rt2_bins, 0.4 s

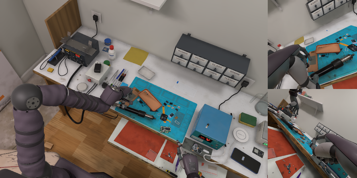R 492 -333 811, 50 30 -81, 70 41 58, 0, tips 35 89 106, 29 117 140, 6 32 67, -9 29 61, -21 30 56. L 605 57 888, 2 -17 -98, -99 -11 0, 32, tips 15 -8 124, 15 -75 125, 6 -35 80, -9 -32 70, -22 -31 62. Camera 75 -186 1932, 51 21 -84, 46 -89 6

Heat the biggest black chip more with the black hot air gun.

0 128 128 128 128 128 128 255 128 128 128 128 128 128 128 128 128 128 128 128 128 128 128 128 128 128 128 128 128 43 128 153 139 131 104 140 126 83 176 125 89 180 122 106 176
